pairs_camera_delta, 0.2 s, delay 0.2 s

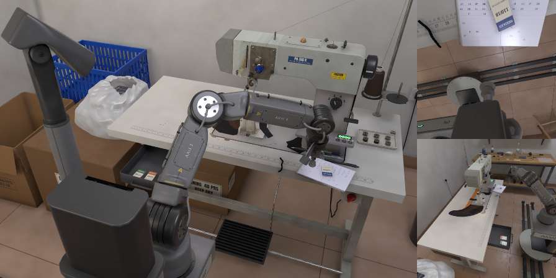R 349 86 1253, 6 72 69, 94 20 -29, 40. Base. Camera 1007, -1 -81 -58

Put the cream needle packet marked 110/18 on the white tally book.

done
